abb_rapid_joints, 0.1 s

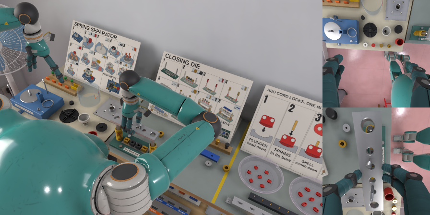R joints 86 35 -63 110 -96 99 91, 376 -16 951, 1 -1 -100, -100 0 -1, 38, tips 0 -37 145, 12 18 147, -12 18 146. L joints 96 101 -56 126 -61 101 -38, 309 320 1128, 0 0 -100, 0 -100 0, 126, tips 0 75 145, 12 -74 147, -12 -74 147. Torso joints 475. Base. Camera -233 -458 1794, 63 33 -70, 49 -87 3
T_ROB_R: MoveAbsJ [86.3,35.1,-63.3,109.7,-95.6,98.6,90.6], vmax, fine, tool0;
T_ROB_R: g_MoveTo 37.9;
T_ROB_R: Set_thumb [0.0,-36.9,145.3];
T_ROB_R: Set_index [11.5,18.2,146.6];
T_ROB_R: Set_middle [-11.5,18.1,146.4];
T_ROB_L: MoveAbsJ [95.6,101.4,-56.1,126.3,-60.5,100.5,-37.8], vmax, fine, tool0;
T_ROB_L: g_MoveTo 126.1;
T_ROB_L: Set_thumb [0.0,75.1,145.4];
T_ROB_L: Set_index [11.5,-74.0,146.6];
T_ROB_L: Set_middle [-11.5,-74.0,146.6];
Set_torso [475.5];
Set_base [0.0,0.0,0.0];

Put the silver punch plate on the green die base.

T_ROB_R: MoveAbsJ [85.9,34.9,-63.7,109.3,-95.9,98.4,90.3], vmax, fine, tool0;
T_ROB_R: g_MoveTo 23.0;
T_ROB_R: Set_thumb [0.0,-11.6,139.2];
T_ROB_R: Set_index [11.5,-0.9,139.4];
T_ROB_R: Set_middle [-11.5,0.1,139.4];
Set_base [-0.1,-0.2,0.0];
